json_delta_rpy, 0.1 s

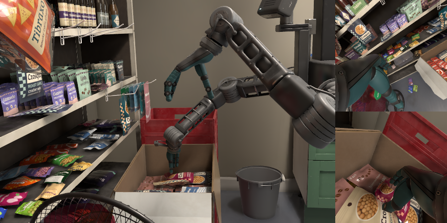R 622 -366 500, 4 0 -100, 4 -100 0, 64, tips 15 7 124, 21 86 126, 4 86 125, -13 87 122. L 500 332 981, 0 0 -100, -100 0 0, 96, tips 15 12 123, 21 -106 124, 4 -106 125, -13 -107 122. Base. Camera 475 1376 1159, 8 -97 -21, -100 -8 -5

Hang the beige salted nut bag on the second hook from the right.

{"right": {"position": {"x": -0.9, "y": 13.0, "z": -2.1}, "rotation": {"roll": 0.0, "pitch": 0.4, "yaw": 2.1}, "grip": 0.67}}
